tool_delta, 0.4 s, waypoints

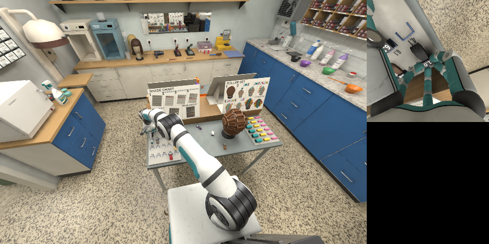R -281 868 656, -2 99 11, -22 -12 97, 93, tips 0 -119 127, 17 -3 144, 13 18 147, -13 18 147, -18 -4 144. Base. Head -11 48. Camera 906, 0 75 67, 100 0 0

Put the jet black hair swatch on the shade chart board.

R500502503500500501499t500500500i486501492m500500500r500500500l514501492 B500500500
